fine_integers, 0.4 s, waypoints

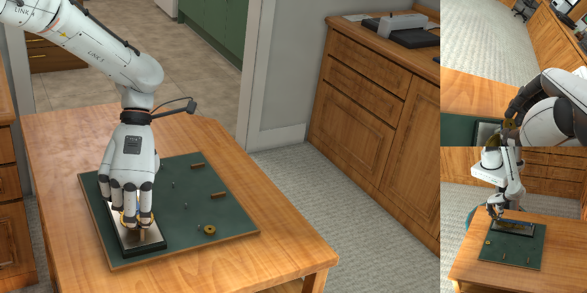R 456 298 106, 0 0 -100, -10 -100 0, 16, tips 23 47 177, 31 86 178, 7 83 177, -14 59 88, -31 58 79. Base. Camera 506 -515 792, 11 84 -53, 99 -9 7
45648,29768,10556,31360,-1511,-28,1603,2318,4715,17661,3116,8634,17788,661,8261,17720,-1385,5853,8838,-3084,5805,7923,0,0,0

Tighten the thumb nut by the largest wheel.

45687,29751,10663,31327,-1537,31,1773,3036,4464,17690,2714,9204,17825,18,8025,17766,-1393,5852,8759,-3009,5812,7832,8,3,-1
